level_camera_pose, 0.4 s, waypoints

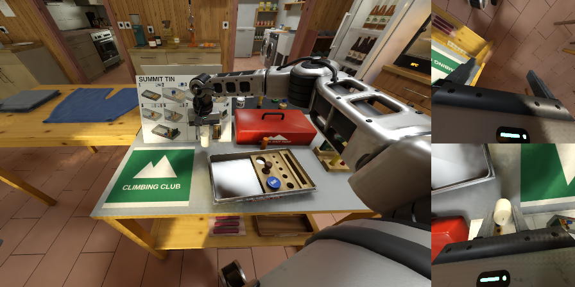R -43 382 453, 0 100 1, -99 0 -13, 36. L -425 283 33, 0 100 0, -91 0 -41, 110. Base. Head -24 43. Camera 471, 0 68 73, 100 0 0
R489595363500600501401500487036 L394571258500600500409500459110 B500500500 E500500

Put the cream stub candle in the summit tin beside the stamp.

R523590352500600500401500487026
